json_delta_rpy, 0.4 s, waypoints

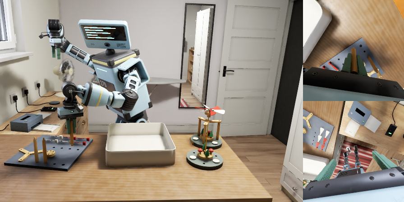R 412 -132 490, 0 0 -100, 0 -100 0, 110. L 523 488 189, 1 1 -100, 100 0 1, 14. Base. Camera 864 1630 666, -56 -78 -27, -82 58 3

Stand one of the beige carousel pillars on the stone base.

{"right": {"position": {"x": 0.2, "y": -0.1, "z": 0.2}}, "left": {"position": {"x": -137.6, "y": 53.8, "z": 11.3}, "rotation": {"roll": -0.4, "pitch": 0.5, "yaw": 7.8}, "grip": 0.00}, "base": {"forward": -0.1, "left": -0.1, "turn_left": 0.0}}
